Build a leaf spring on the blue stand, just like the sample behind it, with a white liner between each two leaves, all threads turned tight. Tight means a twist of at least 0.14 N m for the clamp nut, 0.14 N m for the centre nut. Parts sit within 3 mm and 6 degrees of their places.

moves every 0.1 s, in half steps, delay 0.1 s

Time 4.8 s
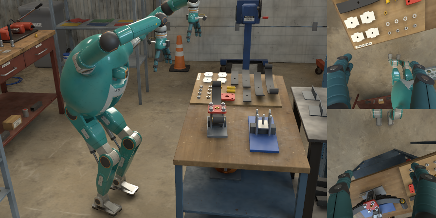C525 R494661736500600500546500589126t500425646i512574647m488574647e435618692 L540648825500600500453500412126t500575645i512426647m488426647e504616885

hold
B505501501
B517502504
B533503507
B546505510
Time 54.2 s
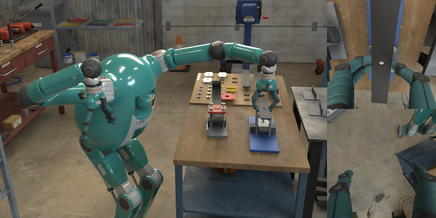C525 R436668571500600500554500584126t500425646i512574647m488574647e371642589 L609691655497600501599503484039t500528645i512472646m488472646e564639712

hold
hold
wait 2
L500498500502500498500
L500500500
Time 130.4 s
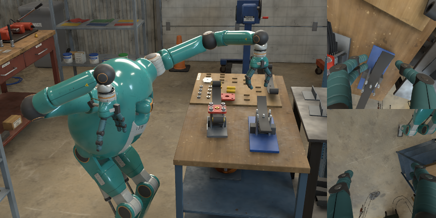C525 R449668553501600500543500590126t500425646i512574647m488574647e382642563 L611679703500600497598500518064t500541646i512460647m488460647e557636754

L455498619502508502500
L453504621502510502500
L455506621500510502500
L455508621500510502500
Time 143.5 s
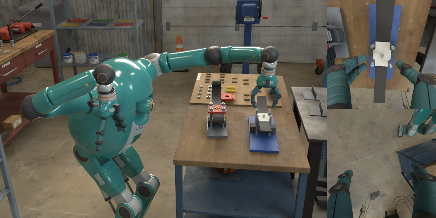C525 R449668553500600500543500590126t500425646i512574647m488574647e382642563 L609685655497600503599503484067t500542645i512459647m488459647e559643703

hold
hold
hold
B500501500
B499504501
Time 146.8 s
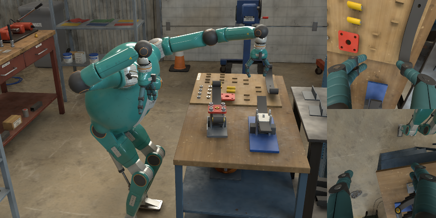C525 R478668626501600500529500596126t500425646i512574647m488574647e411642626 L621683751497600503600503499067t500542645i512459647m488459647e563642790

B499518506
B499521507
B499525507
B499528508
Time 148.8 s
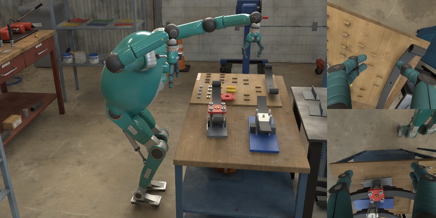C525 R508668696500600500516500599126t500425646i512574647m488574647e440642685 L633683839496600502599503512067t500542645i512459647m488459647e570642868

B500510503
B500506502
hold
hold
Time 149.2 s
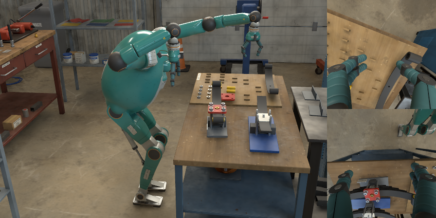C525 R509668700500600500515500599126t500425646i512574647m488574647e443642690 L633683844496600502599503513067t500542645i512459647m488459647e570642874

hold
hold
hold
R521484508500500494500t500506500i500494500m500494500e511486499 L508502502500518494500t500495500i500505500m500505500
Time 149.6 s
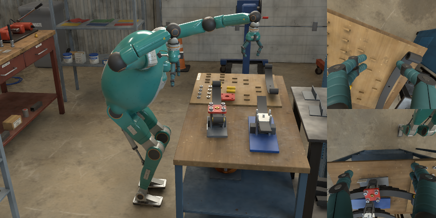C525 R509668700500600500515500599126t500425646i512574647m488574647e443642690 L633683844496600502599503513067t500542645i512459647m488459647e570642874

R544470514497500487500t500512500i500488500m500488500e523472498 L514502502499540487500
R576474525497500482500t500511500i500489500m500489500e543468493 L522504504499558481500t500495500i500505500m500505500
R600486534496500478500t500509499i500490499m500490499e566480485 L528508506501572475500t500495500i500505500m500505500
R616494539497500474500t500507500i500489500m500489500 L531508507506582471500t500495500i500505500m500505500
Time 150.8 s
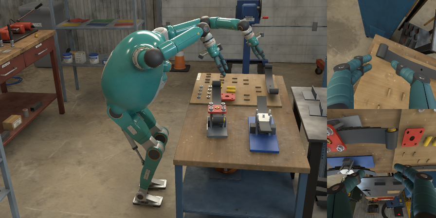C525 R575667722548587492516500599063t500455646i512535647m488535647e486637686 L651689847554584493506487401044t500531645i512470647m488470646e567646902

R620528540495502472500t500510500e580512520 L512516503520536481500
R620530538497502481500t500502499i500496499m500496499e593518530 L508516502511520489500
R620534538498500491500t500511498i500490498m500490498 L506518502
R621540536t500502500i500499500m500499500 L504512501
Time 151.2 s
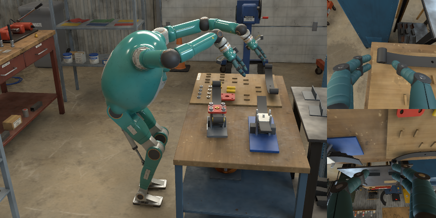C525 R602673730561579490517499599050t500463645i512531646m488531646e505641691 L653692847562578490483500401046t500532645i512469647m488469646e566648907

R617544535t500510498i500495499m500495499 L502506501
R605548532t500500501i500505501m500505501
R592550528
R571550520t500497501
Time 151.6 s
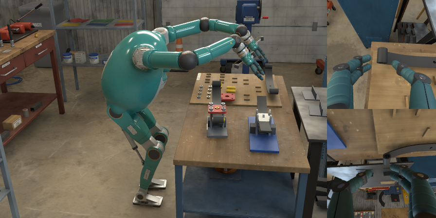C525 R626683738561579491516499599041t500470645i512528646m488528646e526648703 L654694847562578490484500401046t500532645i512469647m488469646e566649907

R548550513
R528540506
R514528502499500498500
R504516499
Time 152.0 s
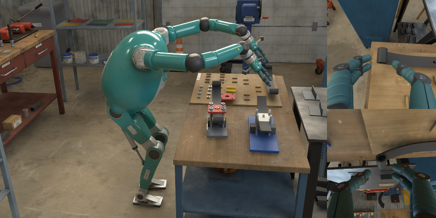C525 R636692741561578490517499599046t500468645i512531647m488531647e535654711 L654694847562578490484500401046t500532645i512469647m488469646e566649907

R500506500
hold
hold
hold
R509514498 L507514496
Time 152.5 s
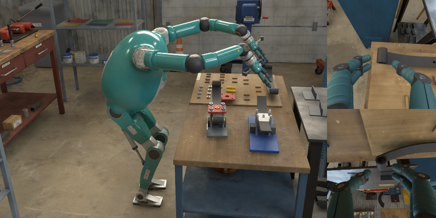C525 R636694741562578490516500599046t500468645i512531647m488531647e535655711 L654694847562578490484500401046t500532645i512469647m488469646e566649907

R519528497498498499500e509506511 L516526494
R524536496 L522534494
R524532496500498500500 L522532494
R522530496 L520530495501498498500
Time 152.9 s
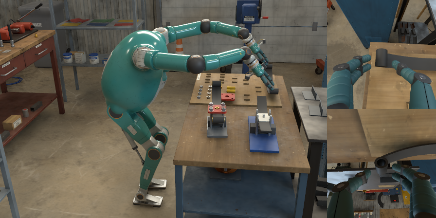C525 R640699740562578490515500599046t500468645i512531647m488531647e537656713 L657699846561578490484500401046t500532645i512469647m488469646e567652904

R519524497 L518522497
R513518497 L513516497
R509512498 L508512500
R504506499
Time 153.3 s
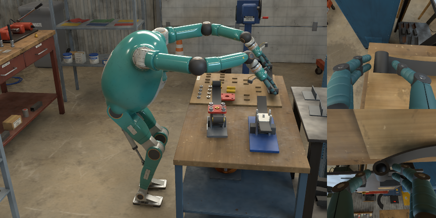C525 R644704740562578490515500599046t500468645i512531647m488531647e539659715 L661704845562578490484500401046t500532645i512469647m488469646e569655900

hold
L501500498
hold
hold
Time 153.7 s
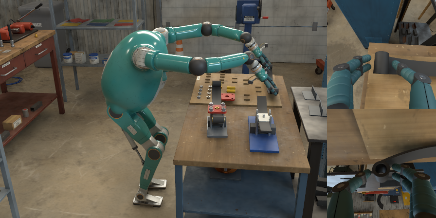C525 R644705740562578490515500599046t500468645i512531647m488531647e539660716 L661704845562578490484500401046t500532645i512469647m488469646e569655900

hold
Rt500505500i500495500m500495500 Lt500496500i500505500m500505500
hold
Rt500505500i500495500m500495500 Lt500496500i500505500m500505500
Rt500505500i500495500m500495500 Lt500496500i500505500m500505500
Rt500505500i500495500m500495500 Lt500496500i500505500m500505500
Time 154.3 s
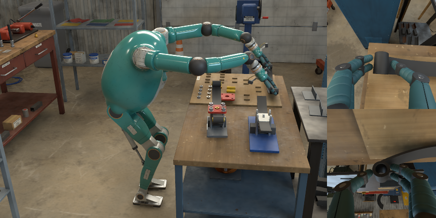C525 R644705740562578490515500599037t500472645i512527647m488527647e539660716 L661704845562578490484500401038t500529645i512473647m488473646e569655900

Rt500505500i500495500m500495500 Lt500496500i500505500m500505500
Rt500505500i500495500m500495500 Lt500496500i500505500m500505500
Rt500500499i500495500m500495500 Lt500496500i500500499m500505500
Ri500494500m500500499 Lt500501500m500505500
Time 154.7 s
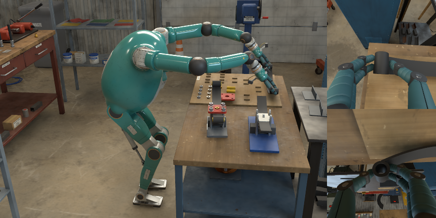C525 R644704740562578490515500599029t500476646i512523647m488522647e539660716 L661704845562578490485500401029t500524645i512478647m488479647e569655900

R500502500t500500499i500494499m500500499 Lt500491497i500509497m500506498
Ri500493499 Lt500482493i500516495m500513495
Rt500500501i500493499 Lt500481493m500514495
Ri500493499 Lm500513495
Ri500492499 Li500515496
Rt500501499
Ri500492499
Rt500512496i500490496m500494498 L500500500
Rt500522493i500483493m500486496
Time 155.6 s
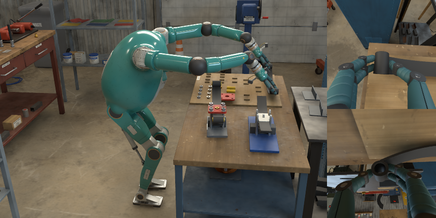C525 R644704740562578491515500599029t500473646i512519648m488522646e539660716 L661704845562578490485500401025t500522645i512479646m488481646e569655900

Rt500529488i500476489m500481493
hold
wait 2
R501494498 L500490500
R500484500 L500480500
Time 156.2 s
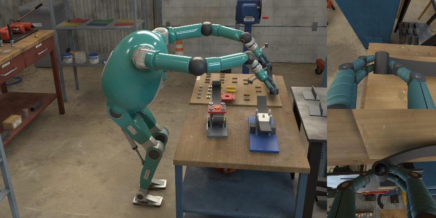C525 R644704740562578491515499599025t500477645i512518647m488519645e539660716 L661704845562578490485500401025t500522645i512479646m488481646e569655900

R502464501 L500462500t500481493i500515495m500514495
R499444502 L498444501t500478491i500517494m500516494
R489428503 L489426503t500476489i500519493m500518493
R478424506 L478420504t500475489i500520493
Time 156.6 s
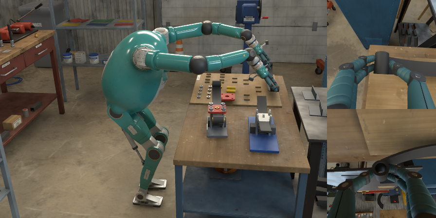C525 R645699740562578491515500599024t500477645i512518647m488519645e539657716 L661698845562578490484500401025t500522645i512480646m488481646e569653900

R462428508 L462424508500500500500
R449440511500500500500 L447434510501500502500
R442450513e473472472 L440444512
R442456513e472472474 L440452512
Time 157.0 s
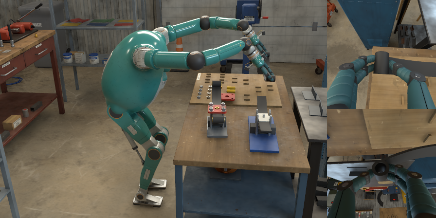C525 R637684741562578491515499599024t500477645i512518647m488519645e535651712 L654683847562578491484501401025t500522645i512480646m488481646e566645905

R447464512e473478476 L447462512
R456472510499500502500e478482481 L456466508e483474522
R467478507e485486487 L465474505
R478482506500500500500e490490493 L474480503
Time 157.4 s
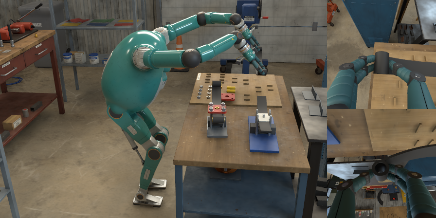C525 R626677744562578491515499599024t500477645i512518647m488519645e530646707 L642675849562578491485501401025t500522645i512480646m488481646e561640913

R486492504 L485490502
L496494501500500500500
hold
hold
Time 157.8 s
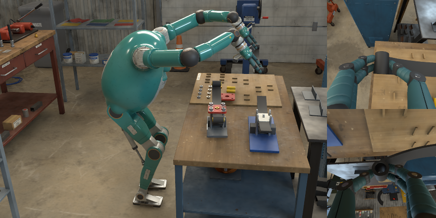C525 R623675745562578492515499599024t500477645i512518647m488519645e528645705 L639673850562578492485502401024t500522645i512480646m488481646e560638915

hold
hold
R498494501 L496494499
L494494498
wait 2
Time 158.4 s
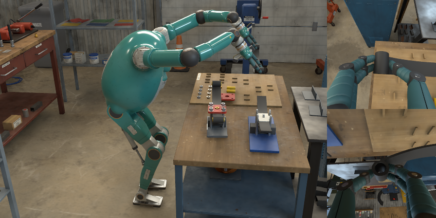C525 R623675745562578492515499599024t500477645i512518647m488519645e528645706 L639673850562578492485502401024t500522645i512479646m488481646e560638915

hold
B500499500
B500497500
B500495500
R496496501 B500493500
B500490500
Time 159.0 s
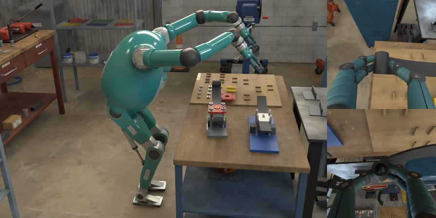C525 R623675744562578492515499599024t500477645i512518647m488519645e528645704 L639673849562578492485502401024t500522645i512479646m488481646e560638913

B500488500
B500485500
B500483499
B500481499
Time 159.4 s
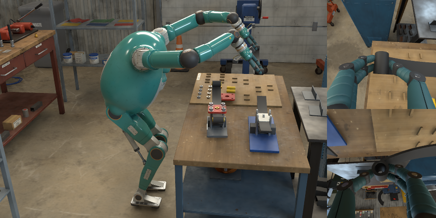C525 R622675739562578491515499599024t500477645i512518647m488519645e527645699 L638673844562578492485502401024t500522645i512479646m488481646e559638908

B500479500
B500476500
Li500521492m500519492 B500474500
B500473500
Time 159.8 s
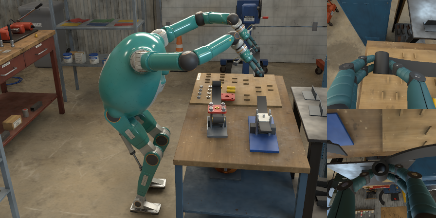C525 R620675729562578491515499599024t500477645i512518647m488519645e526645690 L637673835562578492485502401024t500522645i512479646m488481646e557638899

B500471500
B500469499
B500467499
R498496499 B500466499
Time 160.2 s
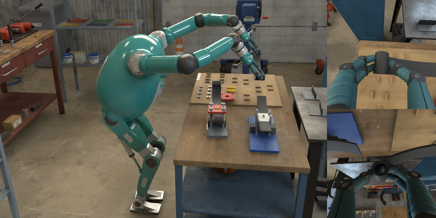C525 R618675717562578491515499599024t500477645i512518647m488519645e524645677 L635673822562578492485502401024t500522645i512479646m488481646e556638886

B500465500
Rt500526490m500482493 B500464500
B500463500
B500462499
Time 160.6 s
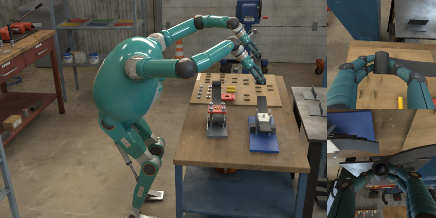C525 R616675701561578491515499599024t500477645i512518647m488519645e521645662 L633673807562578492485502401024t500522645i512479646m488481646e553638871

B500461499
B500461500
B500461500
B500460499
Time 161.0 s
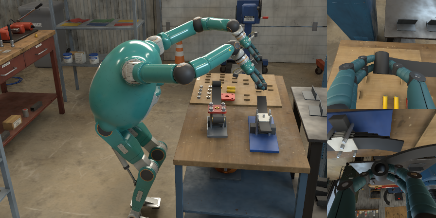C525 R613675684561578491516499599024t500476646i512518647m488518645e518645646 L630673789562578492484502401024t500522645i512479646m488481646e551638854

B500460499
B500460500
B501460500
B501461499
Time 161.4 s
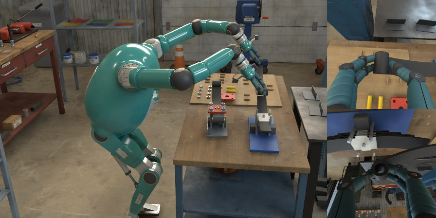C525 R610675666561578491516499599024t500476646i512518647m488518645e515645628 L627673772562578492484502401024t500522645i512479646m488481646e548638837

B500462499
B500462500
B500463500
B500464499
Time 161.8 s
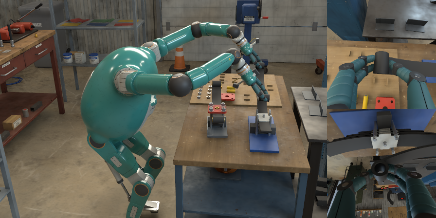C525 R607675649561578491516499599024t500476646i512518647m488518645e513645611 L625673755562578491484502401024t500522645i512479646m488481646e546638820

B500466499
B500467500
B500468500
B500470500
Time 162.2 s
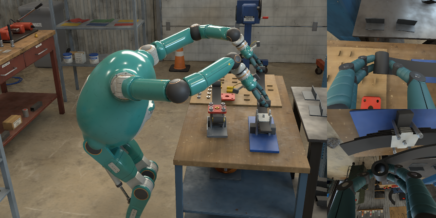C525 R605675634561578491516499599024t500476646i512518647m488518645e510645596 L622673739562578491484502401024t500522645i512479646m488481646e543638805

B500472499
B500473499
B500475500
B500477500
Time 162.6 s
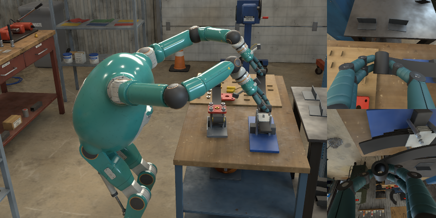C525 R603675621561578491516499599024t500476646i512518647m488518645e508645583 L620673727562578491484502401024t500522645i512479646m488481646e542638792

B500480500
B500482500
B500484500
B500486500
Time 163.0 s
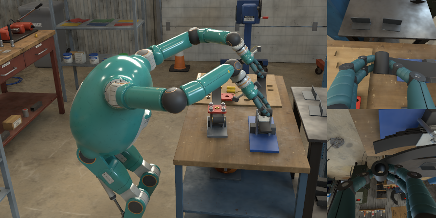C525 R601675612561578491516499599024t500476646i512518647m488518645e506645574 L619673718562578491484502401024t500522645i512479646m488481646e540638783

B500489500
B500491499
B500494499
B500496500
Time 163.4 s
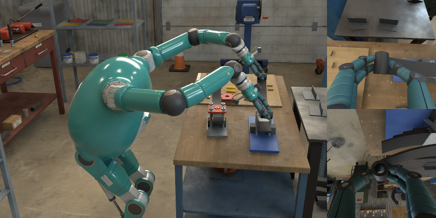C525 R600675607561578491516499599024t500476646i512518647m488518645e505645569 L618673712562578491484502401024t500522645i512479646m488481646e539638778

hold
hold
R498498499 L496498499
R501506490497498497500 L494512492497498497500
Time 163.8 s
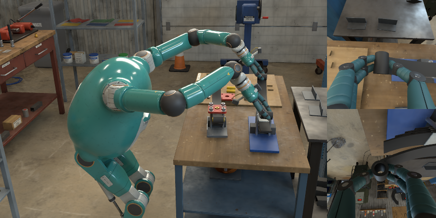C525 R600675606561578491516499599024t500476646i512518647m488518645e505645568 L618673711562578491484502401024t500522645i512479646m488481646e539638777

R503514480495498495500 L493526481495498495500
R503516482495498495500 L494526482497498495500
R501508488 L495516488497498497500
R500502494499498498500 L495506495
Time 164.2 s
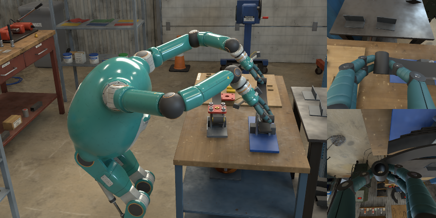C525 R601678603564576490515501599024t500476646i512518647m488518645e504646567 L617678708564576491485501401024t500522645i512479646m488481646e540640777

R498496499 L496498499
hold
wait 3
R497496503 L499496502
R497498503 L499498502
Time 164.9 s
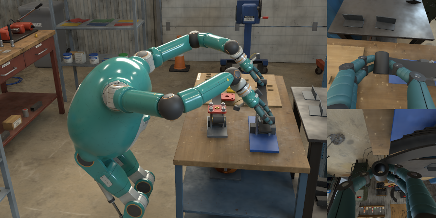C525 R601679602564576490515501599024t500476646i512518647m488518645e503647566 L617679708565576490486500401024t500522645i512479646m488481646e540641776

R498502501 L498502501
R498506501 L496506501
R498508501 L496506499
R498508501 L498506499
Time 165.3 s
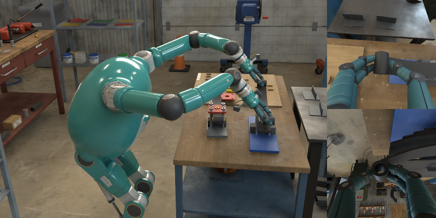C525 R601680602565576490515501599024t500476646i512518647m488518645e503647566 L617680708565576490486500401024t500522645i512480646m488481646e540641777

R498506499 L498506499
R498506501 L496508499
R496506501 L496506499
R496508501 L498506501
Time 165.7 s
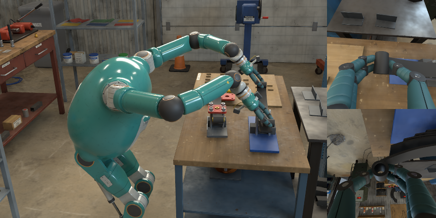C525 R601682602565576490515501599024t500476646i512518647m488518645e503648566 L617683708565576490486500401024t500522645i512479646m488481646e540642777

R498506501 L498506499
R498506501 L498508501
R498506499 L496506499i500522491m500518493
R498508499 L496506499
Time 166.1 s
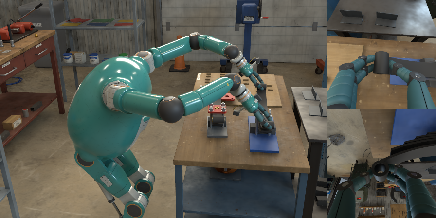C525 R601685603564576490515501599024t500476646i512518647m488518645e503650565 L617685708565576490486500401024t500522645i512479646m488481646e540643777

R498508499 L496506499
R498496499 L498496499
hold
L500496500
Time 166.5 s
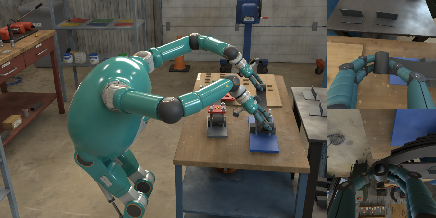C525 R601686602565576490515501599024t500476646i512518647m488518645e503650565 L617686708565575490486500401024t500522645i512480646m488481646e540644777

hold
hold
hold
hold
R498496501499500498500 L498496499499502498500
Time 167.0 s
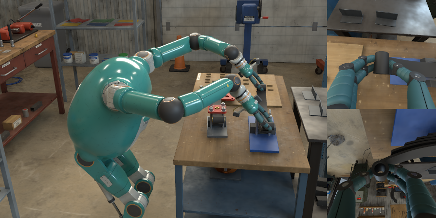C525 R601686602564576490515501599024t500476646i512518647m488518645e503650565 L617686708565576490486500401024t500522645i512480646m488482646e540644777

L498496499499502496500
R498496501499500498500
hold
R498498501 L498498499
